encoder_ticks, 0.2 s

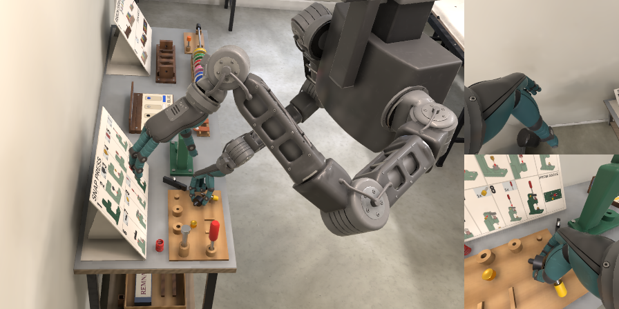R joints -32 11 -8 103 -18 -37 98, 345 -242 27, 35 45 -82, 51 -83 -24, 17, tips 15 24 124, 15 67 125, 7 44 67, -10 41 60. L joints 83 28 -48 87 51 -102 40, 633 159 642, 0 0 -100, -100 0 0, 96, tips 15 12 123, 21 -106 124, 4 -106 125, -13 -107 122. Torso joints 546. Base. Camera 911 862 1319, -39 -65 -65, -90 42 12
1682,2174,1958,3224,1839,1623,3168,17,15,24,124,15,67,125,7,44,67,-10,41,60,2997,2370,1498,3039,2626,888,2507,96,15,12,123,21,-106,124,4,-106,125,-13,-107,122,546,0,0,2048

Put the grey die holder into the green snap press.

1679,2177,1958,3234,1844,1617,3165,2,17,31,123,16,61,124,7,44,66,-10,41,58,2997,2370,1498,3039,2626,888,2507,96,15,12,123,21,-106,124,4,-106,125,-13,-107,122,546,0,0,2048
